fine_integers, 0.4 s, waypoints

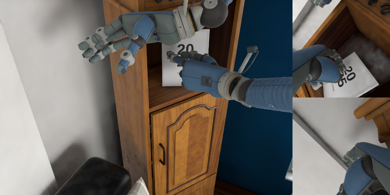R 861 -268 320, 85 38 -36, 39 -92 -7, 154, tips 26 -17 196, 37 167 199, 7 168 200, -22 168 194. L 495 -454 142, -34 -91 -24, -94 35 1, 0, tips 56 -123 151, 50 -176 193, 9 -65 103, -18 -60 95. Camera 932 431 677, -21 -78 -59, -96 28 -4
86111,-26771,31995,-23508,-4178,-15807,15360,2631,-1731,19637,3711,16702,19851,696,16783,19960,-2207,16841,19372,49529,-45361,14159,10837,-15623,8377,0,5623,-12343,15122,5013,-17611,19295,949,-6458,10332,-1836,-6026,9454

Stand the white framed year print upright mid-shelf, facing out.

86185,-26655,31974,-23504,-4201,-15816,15360,2630,-1731,19637,3712,16702,19851,695,16783,19960,-2208,16840,19372,52654,-45799,15252,10682,-15170,8744,0,5604,-12358,15151,5005,-17607,19298,951,-6479,10337,-1836,-6029,9444
